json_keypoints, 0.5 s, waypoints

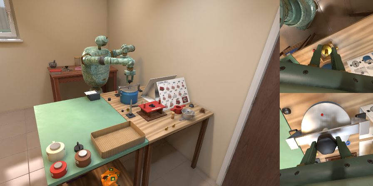R 658 -218 234, 0 0 -100, 49 87 0, 48. L 393 107 312, 0 0 -100, 93 36 0, 24. Base. Camera 1428 -1620 782, -38 84 -39, 90 44 6
{"right": {"points": [658.0, -218.7, 353.9, 641.7, -248.2, 233.8, 674.9, -188.5, 234.0]}, "left": {"points": [392.4, 107.3, 431.7, 412.9, 115.1, 311.7, 372.3, 99.5, 311.7]}, "base": [0.0, 0.0, 0.000]}

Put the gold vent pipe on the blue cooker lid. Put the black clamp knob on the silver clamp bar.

{"right": {"points": [658.2, -219.1, 342.8, 644.1, -244.1, 222.7, 672.6, -193.1, 223.0]}, "left": {"points": [392.0, 107.3, 432.1, 401.8, 111.0, 312.1, 382.7, 103.6, 312.0]}, "base": [0.1, 0.1, 0.000]}
